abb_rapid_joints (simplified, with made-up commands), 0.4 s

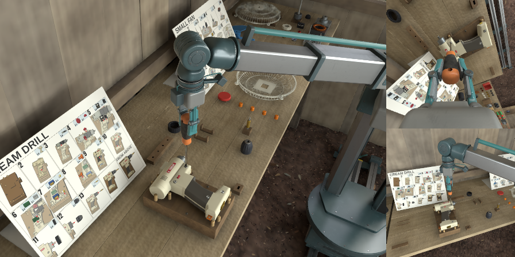R joints 44 104 218 218 0 -104 167, 681 -600 260, 0 0 -100, 51 86 0, 31. Torso joints 606. Base. Camera 1345 -275 920, -67 -31 -67, -46 89 5
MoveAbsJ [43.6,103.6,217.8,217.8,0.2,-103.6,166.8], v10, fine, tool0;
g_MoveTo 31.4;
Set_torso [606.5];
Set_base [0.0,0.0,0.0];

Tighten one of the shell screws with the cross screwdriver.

MoveAbsJ [43.6,103.7,218.7,218.7,0.1,-103.8,132.0], v10, fine, tool0;
g_MoveTo 22.5;
Set_base [0.1,0.0,0.0];
